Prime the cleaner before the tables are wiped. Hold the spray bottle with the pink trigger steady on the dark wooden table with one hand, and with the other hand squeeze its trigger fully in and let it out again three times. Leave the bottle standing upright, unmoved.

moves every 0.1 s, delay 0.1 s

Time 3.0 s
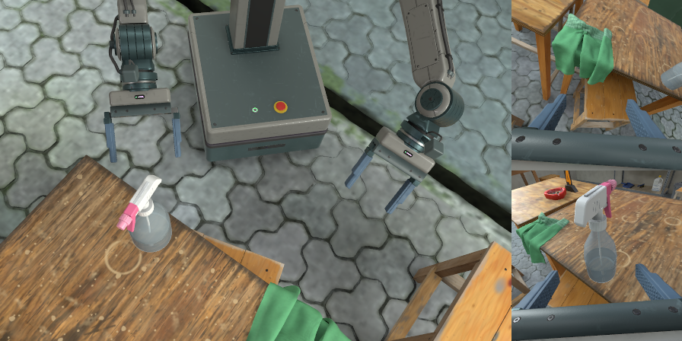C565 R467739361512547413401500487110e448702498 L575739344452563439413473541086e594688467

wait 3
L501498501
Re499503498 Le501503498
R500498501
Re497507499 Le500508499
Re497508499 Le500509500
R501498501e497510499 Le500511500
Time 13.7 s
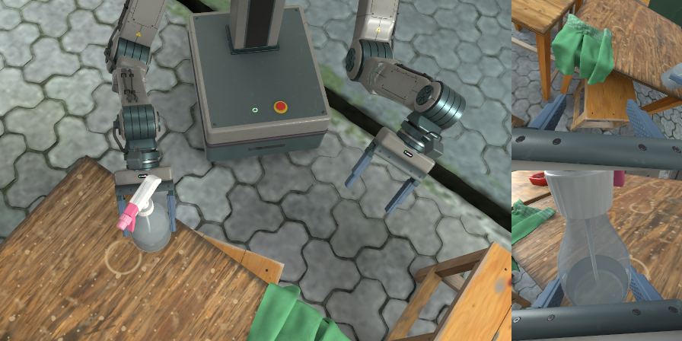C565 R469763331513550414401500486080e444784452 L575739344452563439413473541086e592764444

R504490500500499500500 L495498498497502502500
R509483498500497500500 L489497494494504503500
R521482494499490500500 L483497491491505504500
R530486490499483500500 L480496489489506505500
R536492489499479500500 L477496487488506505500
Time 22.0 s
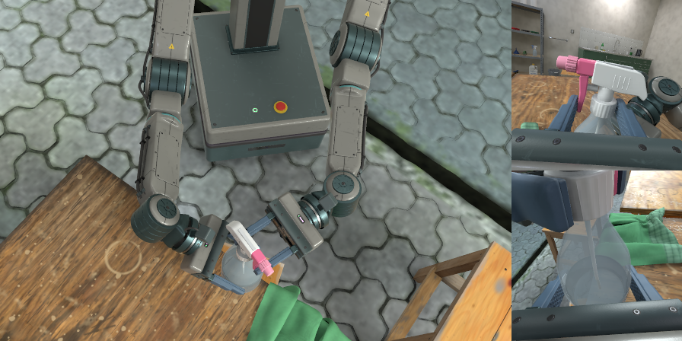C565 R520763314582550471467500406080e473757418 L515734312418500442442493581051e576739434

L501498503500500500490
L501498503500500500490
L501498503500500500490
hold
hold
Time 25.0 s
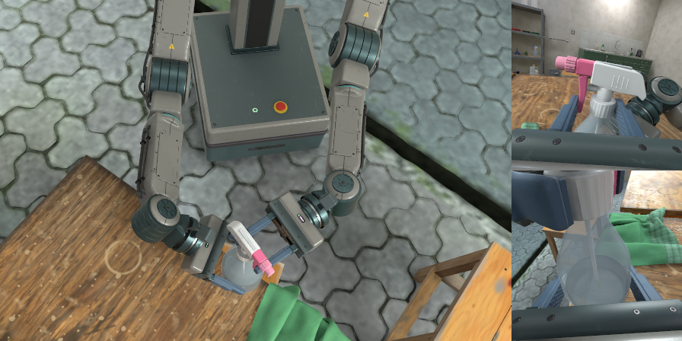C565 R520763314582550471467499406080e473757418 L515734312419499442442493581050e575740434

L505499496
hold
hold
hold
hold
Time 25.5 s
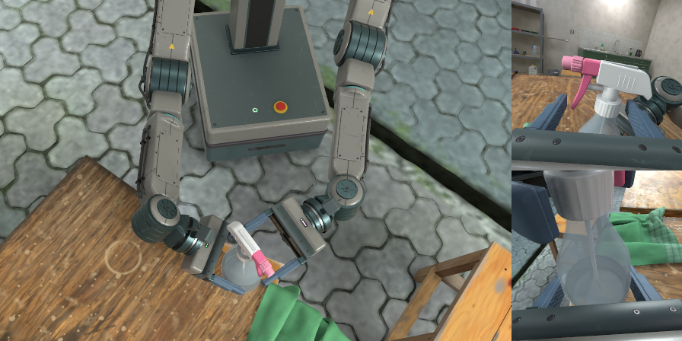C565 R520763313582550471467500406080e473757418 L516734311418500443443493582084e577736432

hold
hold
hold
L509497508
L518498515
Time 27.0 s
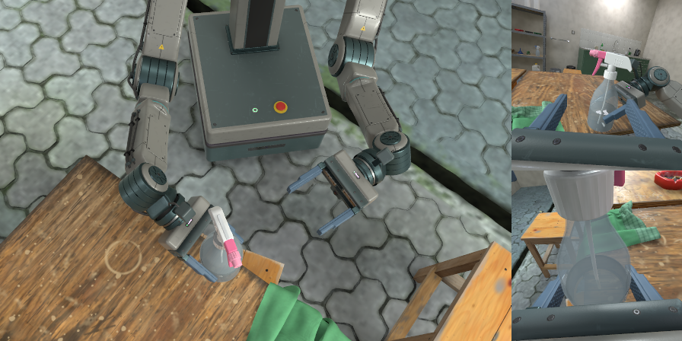C565 R505759318569551448440500420080e463769428 L545731337418500442442493581084e583771451

R465497512500523500500 L529492537
R465497512500524500500 L524493532
R465497513500524500500 L516494521
R465498513500523500500
R464497513500523500500
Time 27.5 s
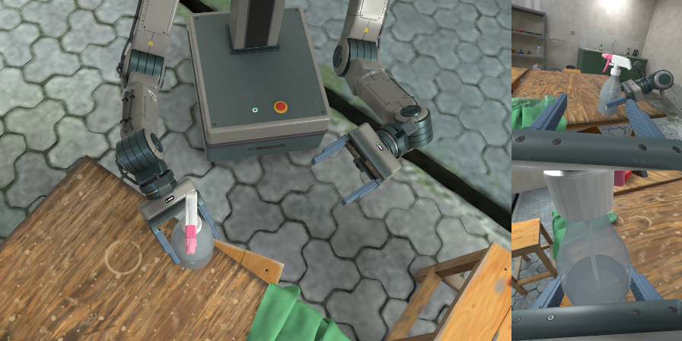C565 R492759323549551429418500443080e455777437 L554729348418500442443493582084e587777456

R464498513500523500500
R463497514499524500500
R464498514500523500500
R467502513500520501500
R472508511500516501500
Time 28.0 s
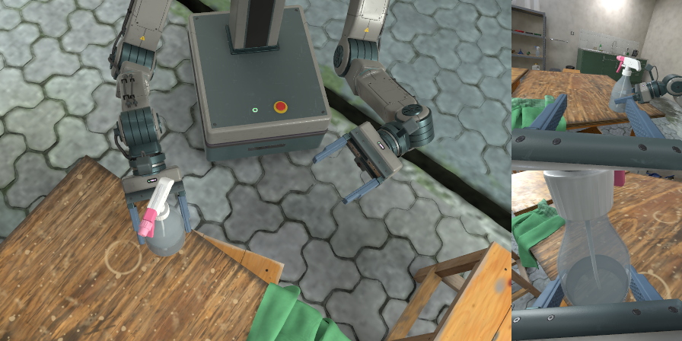C565 R476759329522551417403500474080e448782446 L554729349418500443443493582084e588778456

R482512508500510501500
R490511505
R497507503500502500500
hold
R500500502
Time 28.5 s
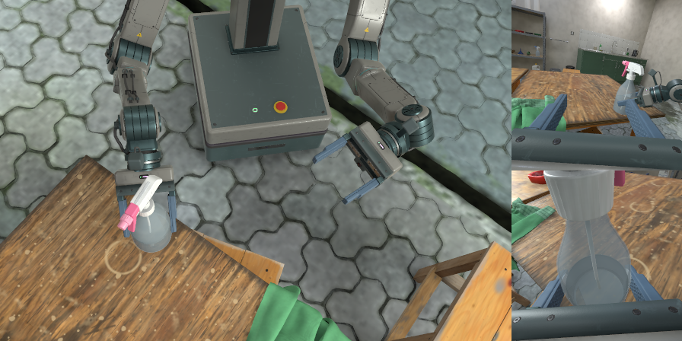C565 R470763331512551415401500486080e445784451 L554729349418500443443493582084e588777456

hold
hold
hold
hold
L500499500
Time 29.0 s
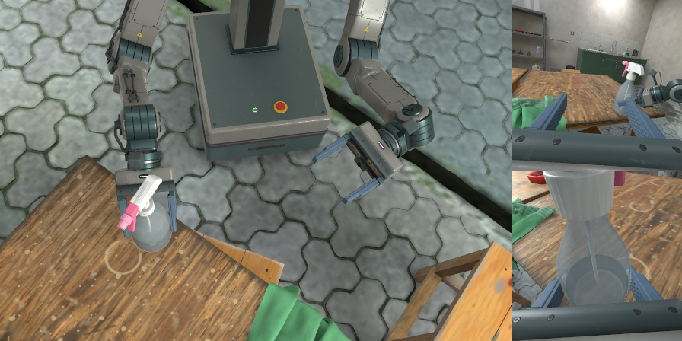C565 R470763331512551415401500486080e445784451 L554729349418500443443493582084e588777456

hold
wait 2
R500501501500500501530
hold
hold
L501499500
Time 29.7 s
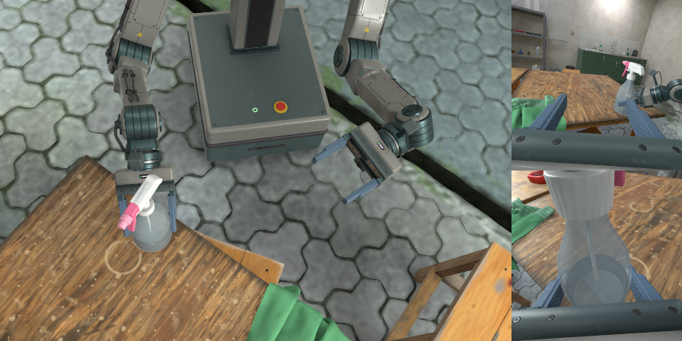C565 R470763331512551415401500486080e445784451 L554729348418500443443493582084e588777456

hold
hold
hold
hold
R499492511
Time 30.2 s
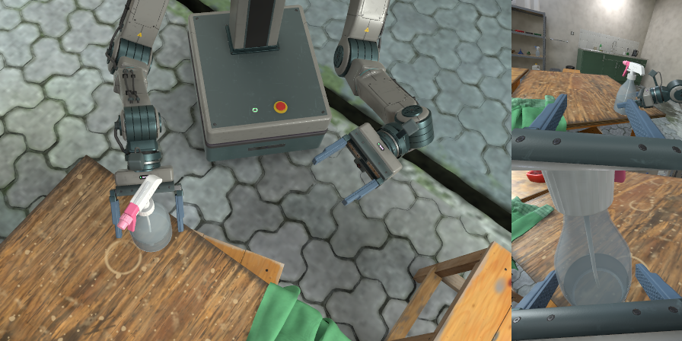C565 R470764331511552415401499486110e445784452 L554729348418500443443493582084e588777456

R497485523
R495476535
R494469541
R494462542
R494456541
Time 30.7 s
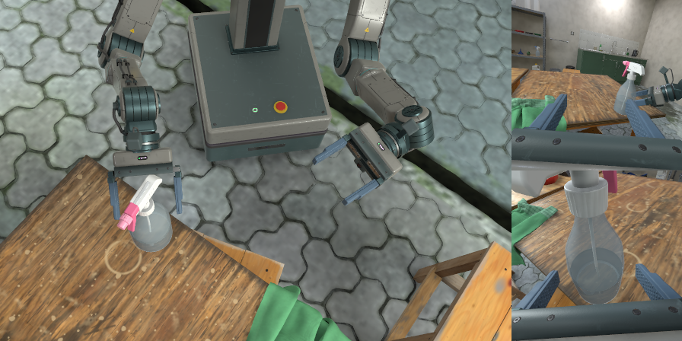C565 R468758341511551415401499486110e438783456 L554729348418500443443493582084e588777456

R495450538
R495447536
R496449532
R496456527
R498471518
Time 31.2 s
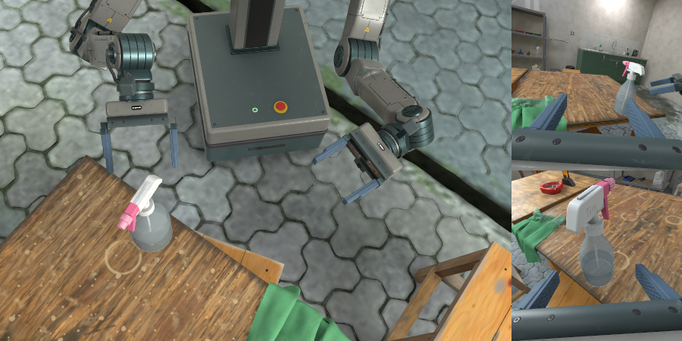C565 R466738356511551415401499486110e423773455 L554729348418500443443493582084e588777456

hold
R500494504
hold
hold
R501498501
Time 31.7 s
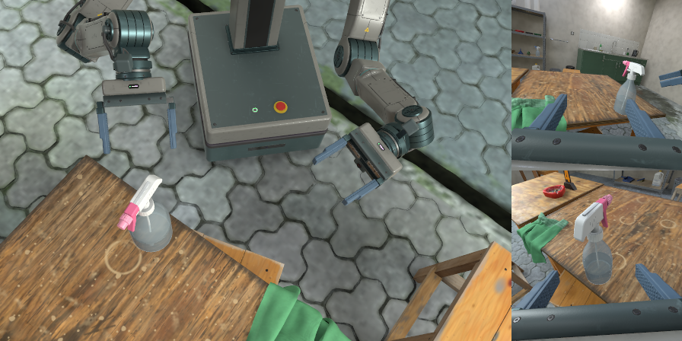C565 R466731361511552415401499486110e419768454 L554729348418500443443493582084e588777456

hold
hold
hold
hold
hold
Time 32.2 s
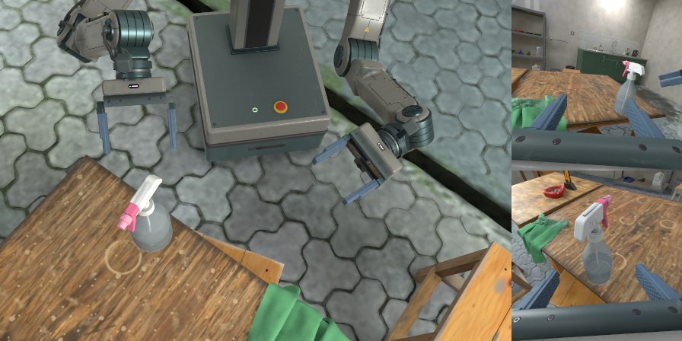C565 R466731361511552415401499486110e419768454 L554729348418500443443493582084e588777456

hold
hold
hold
hold
hold
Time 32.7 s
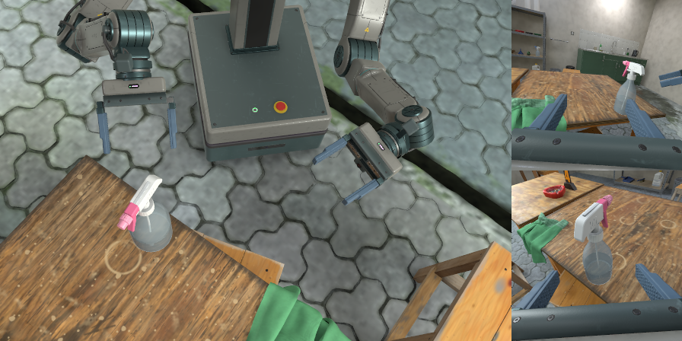C565 R466731361511552415401499486110e419768454 L554729348418500443443493582084e588777456

done
